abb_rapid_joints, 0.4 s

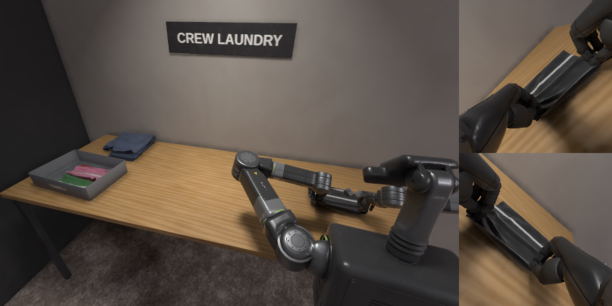R joints 116 36 -102 124 -125 77 -91, 499 -73 50, 8 1 -100, 99 11 8, 0, tips 14 50 120, 17 56 126, 4 54 124, -13 49 122, -28 51 110. L joints 119 42 -106 125 56 -69 83, 504 102 51, 8 -2 -100, -98 17 -8, 0, tips 15 -63 114, 23 -48 123, 5 -47 122, -13 -49 122, -27 -51 109. Torso joints 154. Base. Camera -339 292 733, 83 25 -50, 30 -95 2
T_ROB_R: MoveAbsJ [115.7,35.8,-101.6,123.9,-125.2,76.7,-91.1], vmax, fine, tool0;
T_ROB_R: g_MoveTo 0.0;
T_ROB_R: Set_thumb [14.2,50.5,119.6];
T_ROB_R: Set_index [17.1,56.2,125.8];
T_ROB_R: Set_middle [4.0,54.1,124.2];
T_ROB_R: Set_ring [-12.7,49.2,121.6];
T_ROB_R: Set_little [-27.9,51.5,109.6];
T_ROB_L: MoveAbsJ [119.3,41.9,-106.2,124.9,55.6,-68.9,82.9], vmax, fine, tool0;
T_ROB_L: g_MoveTo 0.0;
T_ROB_L: Set_thumb [14.8,-62.8,114.4];
T_ROB_L: Set_index [22.9,-48.2,123.2];
T_ROB_L: Set_middle [4.6,-47.0,122.2];
T_ROB_L: Set_ring [-12.7,-49.0,122.0];
T_ROB_L: Set_little [-27.2,-50.7,109.2];
Set_torso [153.5];
Set_base [0.0,0.0,0.0];

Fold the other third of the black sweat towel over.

T_ROB_R: MoveAbsJ [116.1,35.8,-101.3,123.3,-123.8,76.7,-92.1], vmax, fine, tool0;
T_ROB_R: Set_thumb [19.4,70.1,108.3];
T_ROB_R: Set_index [19.6,35.7,116.4];
T_ROB_R: Set_middle [4.9,47.0,120.8];
T_ROB_R: Set_ring [-12.7,49.1,121.6];
T_ROB_R: Set_little [-27.9,51.4,109.6];
T_ROB_L: MoveAbsJ [119.6,42.0,-105.9,124.2,57.2,-68.8,81.7], vmax, fine, tool0;
T_ROB_L: g_MoveTo 0.2;
T_ROB_L: Set_thumb [18.3,-70.3,109.8];
T_ROB_L: Set_index [19.2,-35.8,117.3];
T_ROB_L: Set_middle [4.7,-44.6,120.6];
T_ROB_L: Set_ring [-12.7,-48.0,122.0];
T_ROB_L: Set_little [-27.2,-49.7,109.2];
